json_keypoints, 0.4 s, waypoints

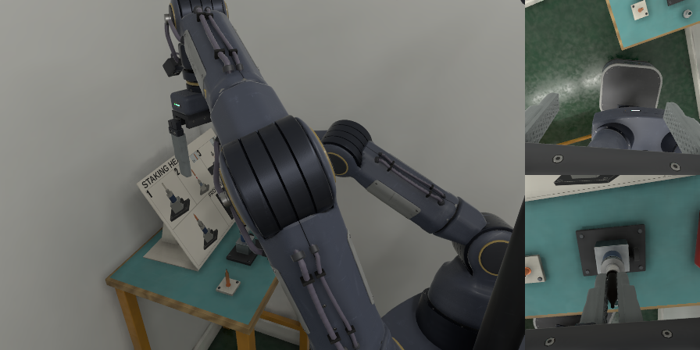R 627 -34 122, 0 0 -100, 41 -91 1, 9. L 410 177 464, 0 0 -100, 0 -100 0, 110. Base. Camera -82 493 736, 67 -57 -47, -67 -74 -5
{"right": {"points": [626.9, -33.1, 241.5, 621.3, -20.2, 121.5, 633.2, -47.0, 121.6]}, "left": {"points": [410.3, 176.9, 584.2, 410.0, 111.8, 464.2, 410.0, 241.8, 464.1]}, "base": [0.0, 0.0, 0.000]}

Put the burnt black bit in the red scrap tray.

{"right": {"points": [627.2, -33.2, 281.5, 621.7, -21.3, 161.5, 632.8, -46.0, 161.6]}, "left": {"points": [409.8, 176.4, 584.7, 409.6, 111.4, 464.7, 409.6, 241.4, 464.7]}, "base": [-0.2, 0.0, 0.000]}
